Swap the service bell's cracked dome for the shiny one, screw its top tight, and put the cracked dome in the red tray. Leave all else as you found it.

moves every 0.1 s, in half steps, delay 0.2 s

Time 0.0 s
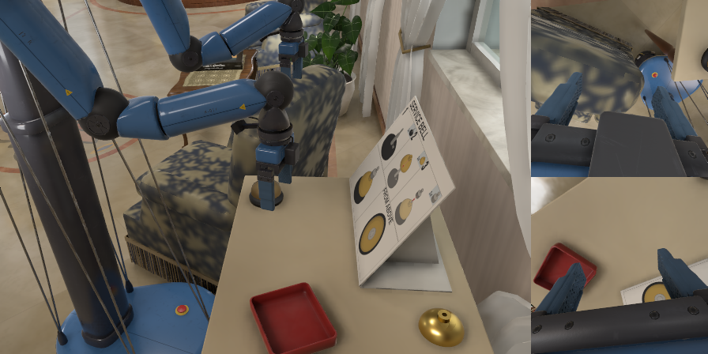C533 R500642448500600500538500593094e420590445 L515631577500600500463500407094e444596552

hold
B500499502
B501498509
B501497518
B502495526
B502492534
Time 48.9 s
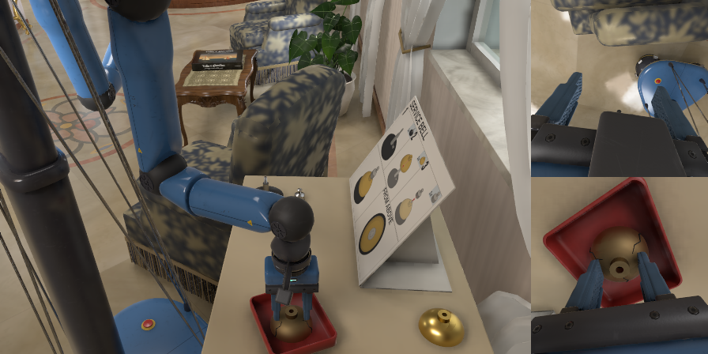C533 R505678398499600500400499501046e442625447 L386656625500600500567500426094e377621549

hold
R503478499
R512456500
R541456497
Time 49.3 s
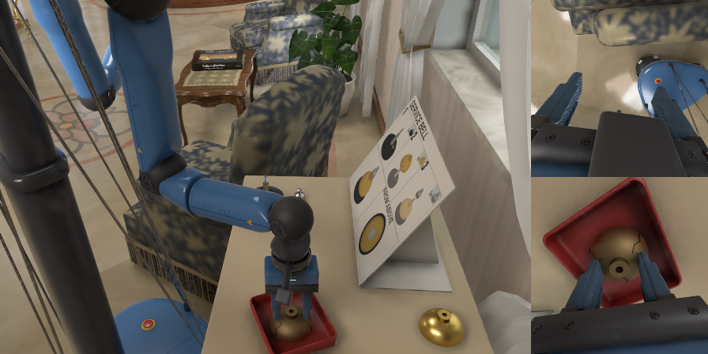C533 R505676398500600500400500501046e443625447 L386656625500600500567500426094e377621549

R573468494
R589484494
R597496492
R599500493
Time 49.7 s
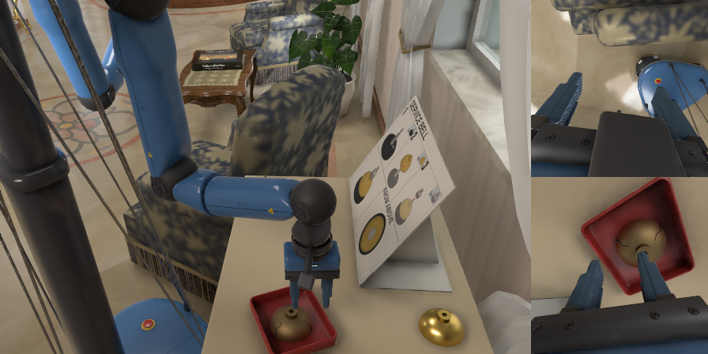C533 R519669397499600500400499500046e453625440 L386656625500600500567500426094e377621549

R599498493
R599498493
R598498495
R599498493
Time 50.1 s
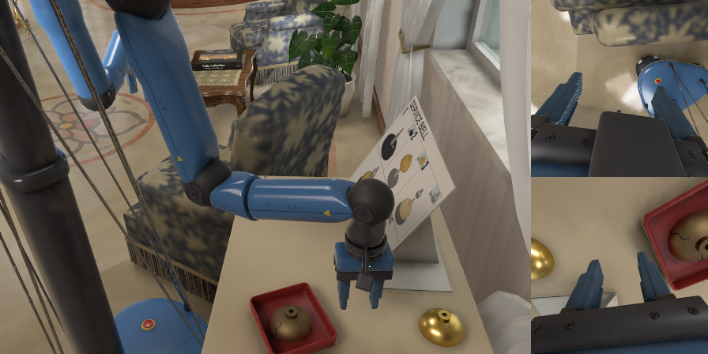C533 R542669396499600500400499501046e471621431 L386656625500600500567500426094e377621549

R599498493
R599498493
R595498493
R580498494
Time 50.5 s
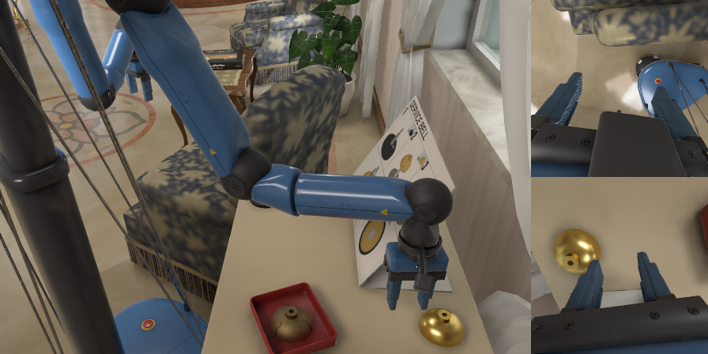C533 R567669394499600500400499501046e491611425 L386656625500600500567500426094e377621549

R560498496
R532498498
R508500498
hold
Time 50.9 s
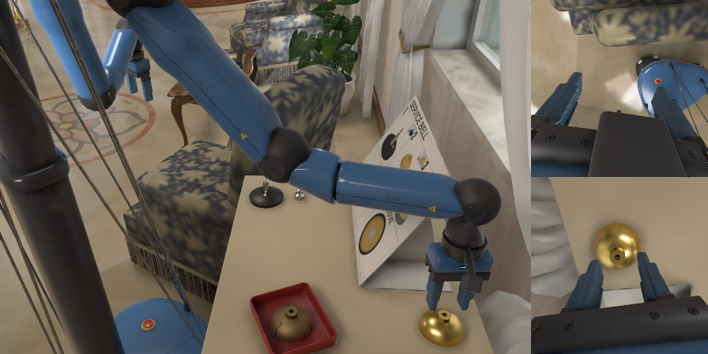C533 R577669393499600500400499501046e504602422 L386656625500600500567500426094e377621549

hold
R498518503
R499538506
R499544506
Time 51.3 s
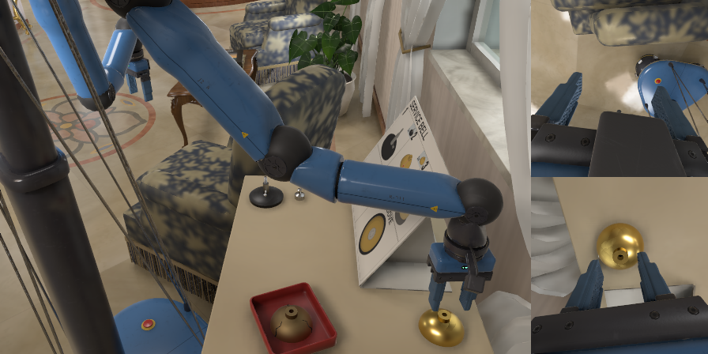C533 R577670393499600500400499501046e504602422 L386656625500600500567500426094e377621549

R499538502
R500522500
R500506500
hold
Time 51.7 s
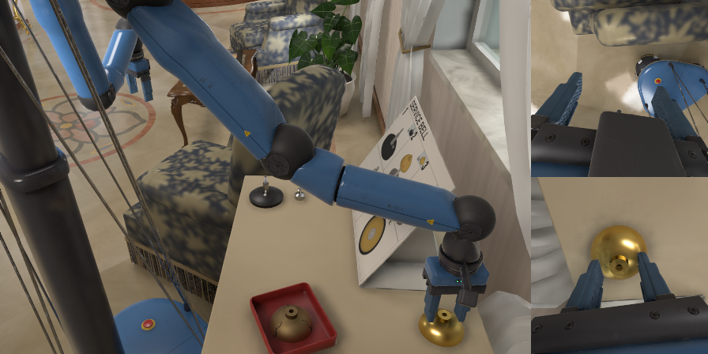C533 R577679394499600500400499501046e505601422 L386656625500600500567500426094e377621549

R498498499501500498460
R500498500501500498460
R500500500500500500460
hold
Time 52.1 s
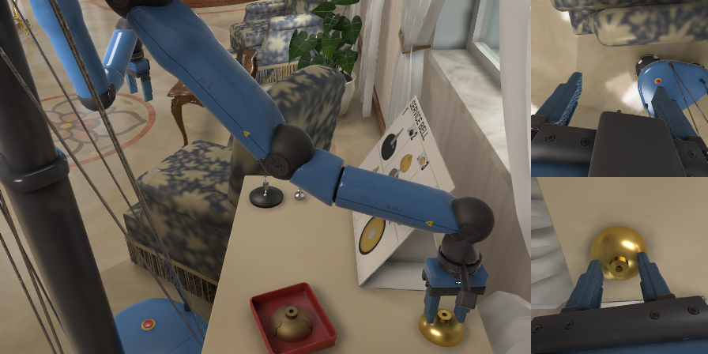C533 R577678394500600500400500501046e504601422 L386656625500600500567500426094e377621549

hold
R500500500500500500467
hold
hold
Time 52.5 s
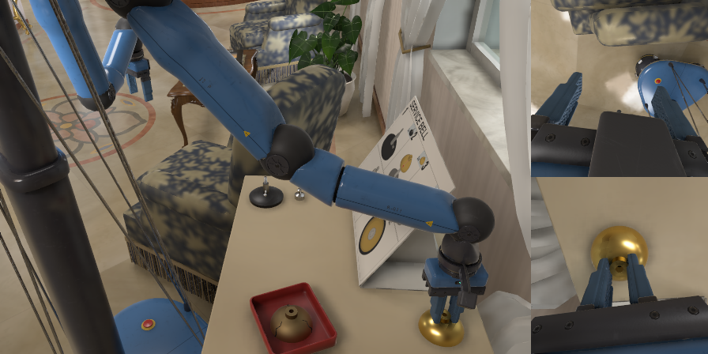C533 R577679394500600500400500501023e504601422 L386656625500600500567500426094e377621549

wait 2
R495476501
R483454502
R450456506500494500500
R418466512500490500500
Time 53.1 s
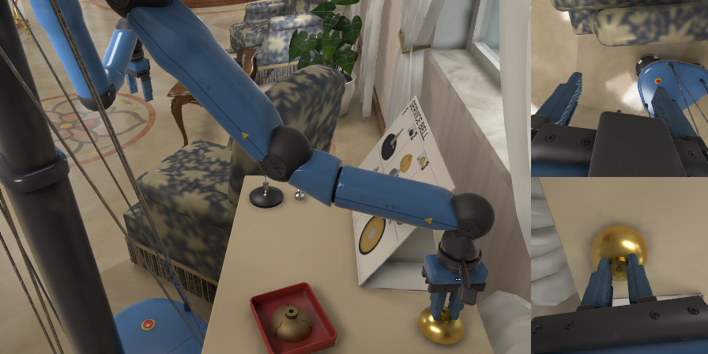C533 R574672395500600500400500500023e501604423 L386656625500600500567500426094e377621549

R400476516500488500500
R393482516499488502500
R391484515501488503500
R393486516501486503500
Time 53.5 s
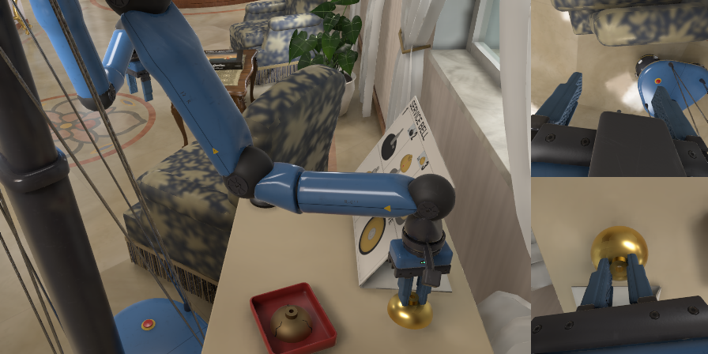C533 R555667398501600499400501492023e482617429 L386656625500600500567500426094e377621549

R395486521501486503500
R398486528502486501500
R405484544502486501500
R416486564499484502500
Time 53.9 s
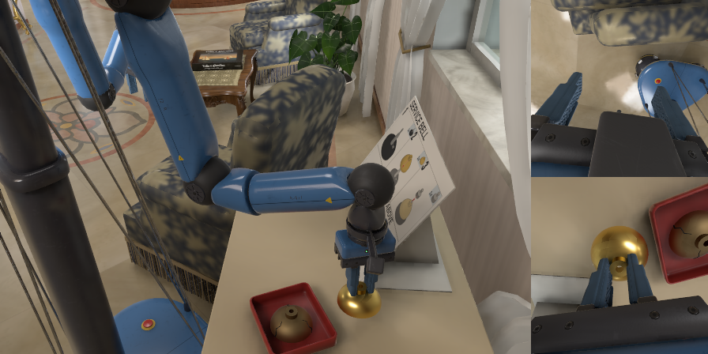C533 R532664403501600500402501482023e462623437 L386656625500600500567500426094e377621549

R438488582499480502500
R459490597502478501500
R480494604502478501500
R497496607502480501500
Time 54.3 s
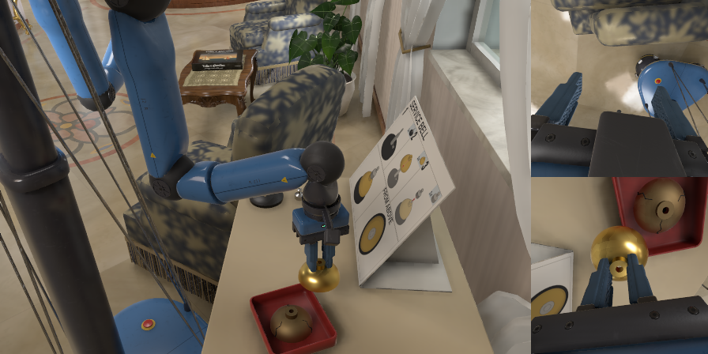C533 R517661423500600499406500466023e445625445 L386656625500600500567500426094e377621549

R504496607502480501500
R504496607502480501500
R501496609503482499500
R493496610503482499500
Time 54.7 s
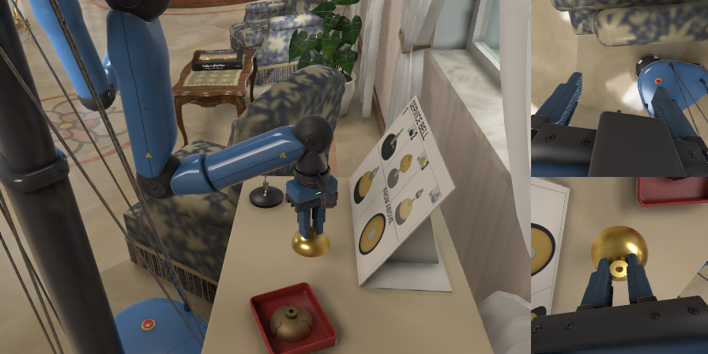C533 R518660444500600499412499453023e442625444 L386656625500600500567500426094e377621549

R485496607503480499500
R479496606503480499500
R473496605503480499500
R464496604503476499500
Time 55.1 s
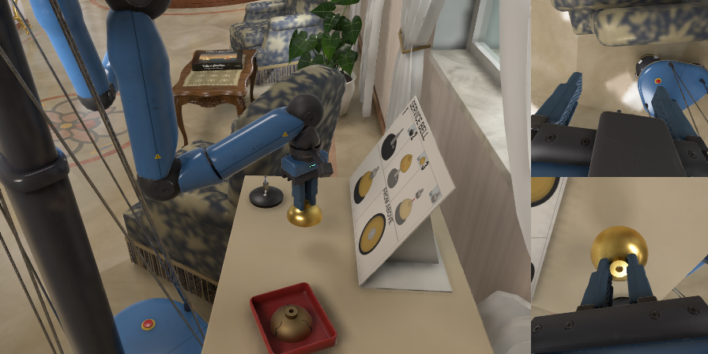C533 R515659468501600500419500441023e443625443 L386656625500600500567500426094e377621549

R457494600503476499500
R451494599503476499500
R444496595503476499500
R440496590503478499500
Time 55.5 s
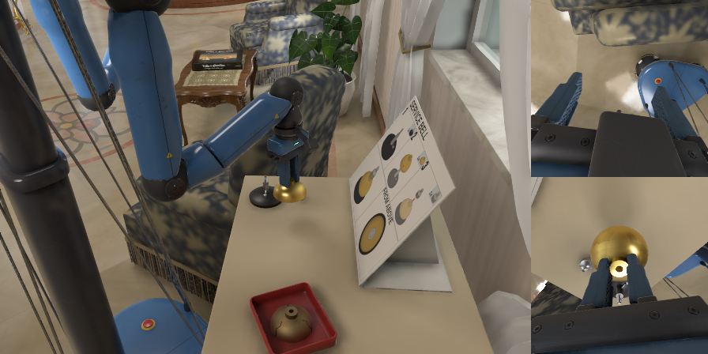C533 R506658490502600501431502427023e445625443 L386656625500600500567500426094e377621549

R448496576504482500500
R459496557504486500500
R476498532502492501500
R493500512
